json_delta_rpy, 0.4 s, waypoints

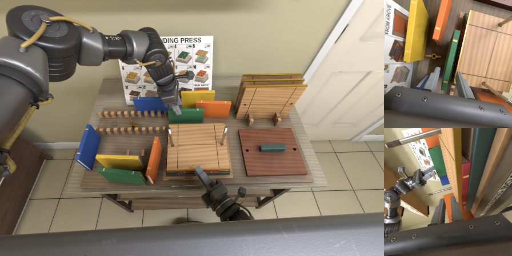R 345 -39 99, 86 50 -10, -11 -2 -99, 14. L 602 24 138, -2 -24 -97, -100 5 0, 38. Base. Camera 119 -3 722, 55 -3 -84, -6 -100 0

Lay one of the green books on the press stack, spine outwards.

{"right": {"position": {"x": 45.0, "y": -19.4, "z": 74.8}, "rotation": {"roll": -2.4, "pitch": 8.1, "yaw": 18.0}, "grip": 0.58}, "left": {"position": {"x": -0.6, "y": -0.4, "z": -22.4}, "rotation": {"roll": -0.1, "pitch": -0.5, "yaw": -0.1}, "grip": 0.06}}
